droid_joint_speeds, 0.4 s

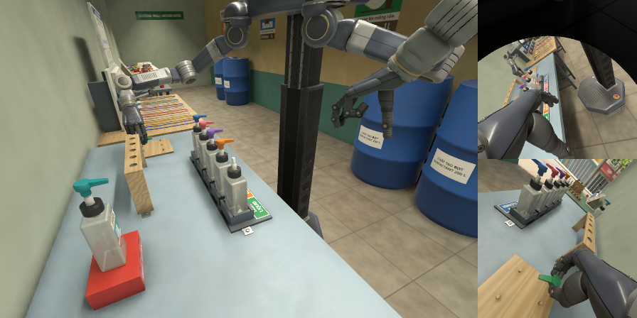R joints 46 62 -70 50 93 -80 -85, 555 -282 879, 0 0 -100, 18 98 0, 17, tips 15 31 124, 24 62 126, 6 63 125, -10 41 57, -22 41 52. L joints 106 73 -74 91 111 -115 -97, 242 449 1036, -1 0 -100, 0 100 0, 94, tips 15 8 124, 24 -101 125, 6 -101 125, -10 -40 66, -21 -39 60. Torso joints 630. Base. Camera 759 663 1222, -53 -71 -46, -79 62 -5

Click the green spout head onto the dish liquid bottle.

[-0.09, -0.03, -0.09, 0.79, -0.21, 0.23, 1.00, 0.98, 0.000, 0.000, 0.000, 0.000, 0.000, 0.000, 0.000, 0.000, 0.000, -0.001, 0.003, -0.001, -0.001, 0.002, -0.003, 0.00, 0.00, 0.00, 0.00, -0.01, 0.00, 0.00, 0.02, 0.000, 0.000, 0.000, 0.000, 0.000, 0.000, 0.000, 0.000, 0.000, 0.000, 0.000, 0.000, 0.000, 0.000, 0.000, 0.002, 0.000, 0.000, 0.000]
